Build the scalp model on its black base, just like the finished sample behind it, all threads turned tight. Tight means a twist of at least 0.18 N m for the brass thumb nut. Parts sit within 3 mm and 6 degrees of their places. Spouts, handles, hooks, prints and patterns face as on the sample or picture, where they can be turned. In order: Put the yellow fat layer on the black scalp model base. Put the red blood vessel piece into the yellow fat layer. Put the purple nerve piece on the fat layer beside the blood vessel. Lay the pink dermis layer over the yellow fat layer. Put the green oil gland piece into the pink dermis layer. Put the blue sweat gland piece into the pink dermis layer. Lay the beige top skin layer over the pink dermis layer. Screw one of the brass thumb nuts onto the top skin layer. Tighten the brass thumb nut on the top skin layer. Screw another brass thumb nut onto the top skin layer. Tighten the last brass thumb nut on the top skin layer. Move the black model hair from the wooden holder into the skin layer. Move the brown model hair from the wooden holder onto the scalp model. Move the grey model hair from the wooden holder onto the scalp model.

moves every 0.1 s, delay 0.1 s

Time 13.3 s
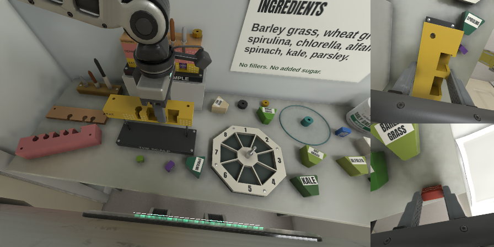C557 R659615254500600500597500474037e621544195 L489582312500600500487500401051e422502306 E505557

hold
hold
hold
L500501500
L500503498500501500500
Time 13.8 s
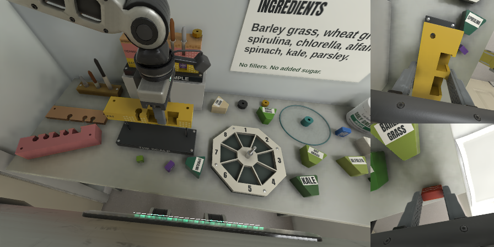C557 R659615254500600500597500474037e621544195 L489583312500600500487500401051e422503306 E505557

L499504497
L499504498
L500505500
L500505500
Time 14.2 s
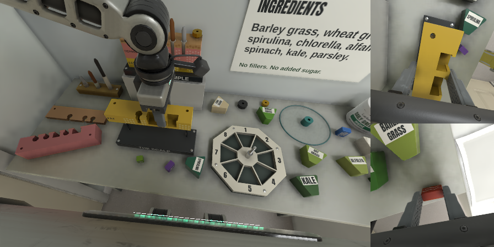C557 R659615254500600500597500474037e621544195 L489585311500600500486500401051e422504306 E505557

L500505500500500501500
L500505500
L500505500
L500505500
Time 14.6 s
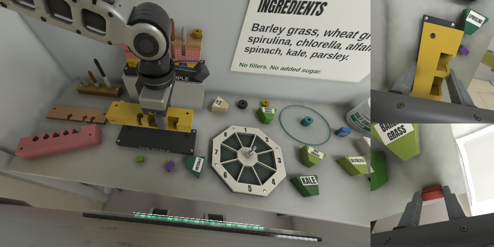C557 R659615254500600500597500474037e621544195 L489588311500600500486500401051e422505307 E505557

L500503500
hold
hold
L500506500
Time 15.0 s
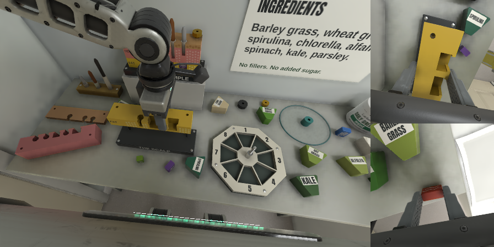C557 R659615254500600500597500474037e621544195 L489589311500600500485500401051e423506308 E505557

L500513500
L500522501
L500529501e507513506
L500533501e508516507
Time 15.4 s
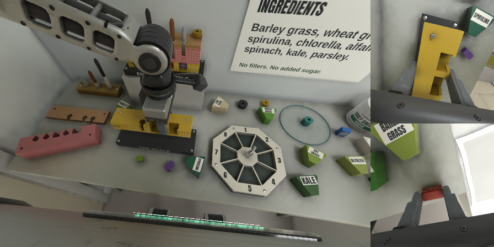C557 R659615254500600500597500474037e621544195 L489596311500600500485500401051e424509309 E505557

L500531500e508517506
L500524500e505514504
L500517500e504511503
L500509501e504505502
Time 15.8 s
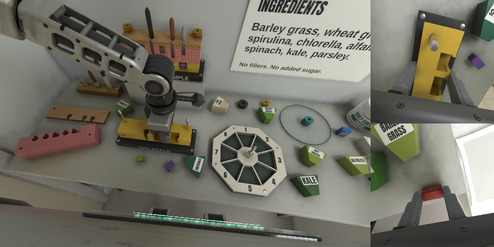C557 R659614254500600500597500474037e621544195 L489608311500600500485500401051e427516311 E505557

L500505500e502501501
hold
hold
hold
